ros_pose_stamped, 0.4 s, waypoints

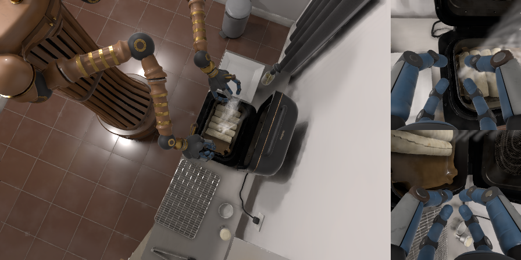R 833 -183 189, 72 18 -67, 56 -71 42, 24, tips 0 -22 179, 22 0 178, 0 22 178, -22 0 178. L 834 145 188, 72 -18 -67, 40 -68 61, 49, tips 0 35 179, 34 0 179, 0 -35 179, -35 0 179. Camera 797 -289 1411, -6 14 -99, 93 37 -1
right_pose: {position: {x: 0.8327, y: -0.1826, z: 0.1892}, orientation: {x: 0.834, y: 0.374, z: 0.399, w: 0.074}}
right_gripper: {position: 0.0237}
right_thumb: {thumb_x: 0.0000, thumb_y: -0.0217, thumb_z: 0.1789}
right_index: {index_x: 0.0215, index_y: 0.0000, index_z: 0.1785}
right_middle: {middle_x: 0.0000, middle_y: 0.0216, middle_z: 0.1785}
right_ring: {ring_x: -0.0215, ring_y: 0.0000, ring_z: 0.1785}
left_pose: {position: {x: 0.8340, y: 0.1453, z: 0.1885}, orientation: {x: 0.855, y: 0.322, z: 0.333, w: 0.232}}
left_gripper: {position: 0.0495}
left_thumb: {thumb_x: 0.0000, thumb_y: 0.0346, thumb_z: 0.1789}
left_index: {index_x: 0.0345, index_y: 0.0001, index_z: 0.1786}
left_middle: {middle_x: -0.0004, middle_y: -0.0345, middle_z: 0.1789}
left_ring: {ring_x: -0.0347, ring_y: 0.0002, ring_z: 0.1788}

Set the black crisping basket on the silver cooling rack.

right_pose: {position: {x: 0.8516, y: -0.1809, z: 0.1612}, orientation: {x: 0.834, y: 0.374, z: 0.400, w: 0.074}}
right_gripper: {position: 0.0238}
right_index: {index_x: 0.0219, index_y: 0.0000, index_z: 0.1786}
right_middle: {middle_x: 0.0000, middle_y: 0.0219, middle_z: 0.1786}
right_ring: {ring_x: -0.0219, ring_y: 0.0000, ring_z: 0.1786}
left_pose: {position: {x: 0.8522, y: 0.1378, z: 0.1605}, orientation: {x: 0.855, y: 0.322, z: 0.333, w: 0.232}}
left_gripper: {position: 0.0263}
left_thumb: {thumb_x: 0.0000, thumb_y: 0.0234, thumb_z: 0.1780}
left_index: {index_x: 0.0235, index_y: 0.0001, index_z: 0.1773}
left_middle: {middle_x: -0.0004, middle_y: -0.0224, middle_z: 0.1776}
left_ring: {ring_x: -0.0223, ring_y: 0.0002, ring_z: 0.1775}
